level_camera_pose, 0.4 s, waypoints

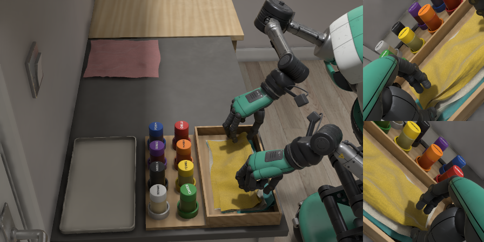R 172 804 939, -9 100 -3, -97 -10 -24, 29, tips 15 25 125, 23 69 126, 6 69 126, -10 40 66, -21 39 59. L 189 802 753, -8 100 2, 97 8 -23, 29, tips 15 -25 125, 23 -69 126, 6 -69 125, -10 -40 66, -21 -39 60. Base. Camera 863, 1 63 78, 100 -1 0
R543701485491600497403490476029t500500500i500500500m500500500r500500500l500500500 L547700438492600502597508477029t500500500i500500500m500500500r500500500l500500500 B500500500

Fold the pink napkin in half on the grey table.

R543696485494600498403494476039t500493500i500507500m500506500l501500499 L547695438495600501598505479039t500507500i500494500m500494500r500500499
